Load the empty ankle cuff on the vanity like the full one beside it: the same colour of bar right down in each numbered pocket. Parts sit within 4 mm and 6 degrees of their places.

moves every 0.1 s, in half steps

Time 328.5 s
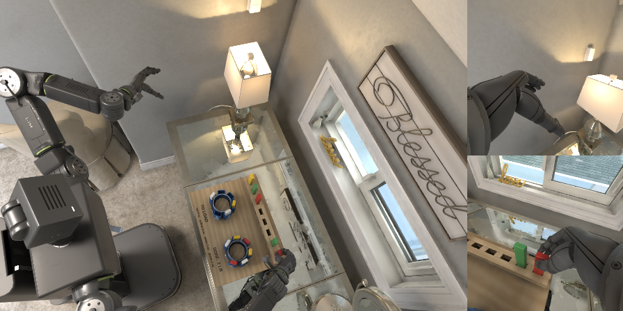C564 R566795283485587547596500530009t513527605i520549606m505549606r492534555l482532550e497730209 L450713417571562533519529406081t513510603i518411604m503410605r489410602l476412586e349690393

Rt501514496i499497498m500493497r500500498l501500498
Rt501516495i499494498m499492497
Ri499494498m499492496r500500497
Ri499493498m499491496l501500498
R498496499r500500498
R498480499r500500498l500500498
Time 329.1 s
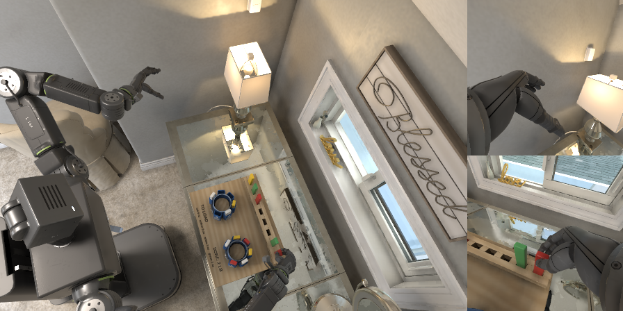C564 R566795283485587547596501530007t513529605i520549605m505549606r492534552l483533547e497730209 L450713417571562533519529406081t513510603i518411604m503410605r489410602l476412586e349690393

R498458499
R498430499501498498500r500500498l500500498
R497408501501496498500
R494388503500490500500r499500498l500501498e493456487
R489376512500486500500e495452493
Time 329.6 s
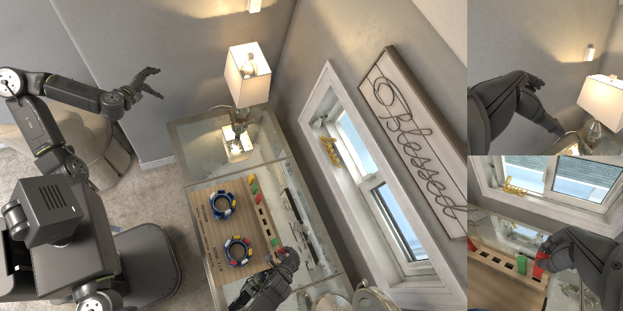C564 R566780283484587547595500532007t513529605i520549605m505548606r492534549l482533544e496724207 L450713417571562533519529406081t513510603i518411604m503410605r489410602l476412586e349690393

R471380534500482500500
R451396558500480500500t502514495r500501499l500501499
R430426581500478500500
R417456597500478500500
R408480605500478500500
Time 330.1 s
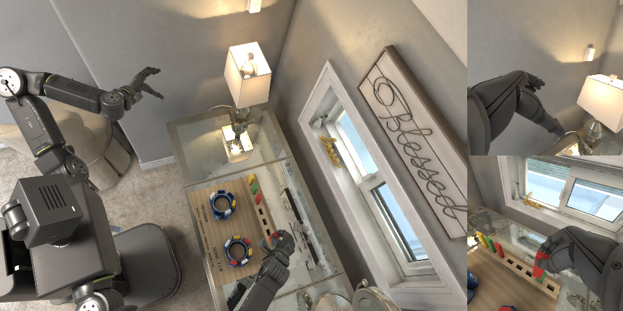C564 R557764294478587544590500544007t513529605i520549605m505548606r492534548l482534543e496716208 L450713417571562533519529406081t513510603i518411604m503410605r489410602l476412586e349690393

R406492609500480500500r500501499l500501499e515474549
R405496611502480501500e516474556
R405498611502480501500
R404496610502478501500
R405498608500478500500
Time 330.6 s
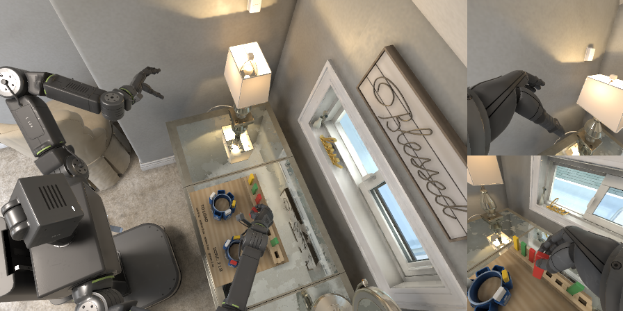C564 R536763319472587541582500557007t513529605i520549605m505548606r492535547l482535542e499711218 L450713417571562533519529406081t513510603i518411604m503410605r489410602l476412586e349690393

R407498607500478500500
R410500602500480500500
R419508593500482500500e508490579
R429516578502484501500e506496571
R451530555502488501500
